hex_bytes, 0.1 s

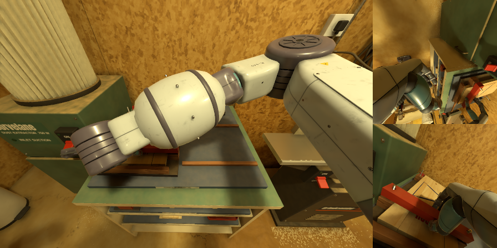R -179 379 320, -1 97 23, 3 -23 97, 32, tips 21 31 153, 29 84 155, 5 84 155. L -474 350 39, 86 0 51, 0 -100 0, 45, tips 21 -25 153, 30 -90 154, 6 -90 155. Base. Head 0 40. Camera 1262, 0 64 77, 100 0 0

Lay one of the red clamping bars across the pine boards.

800800800800800800ABD8007CD7FF8008337F380083F7F38008008008008008009E9800800800800800800800800800800800800800800
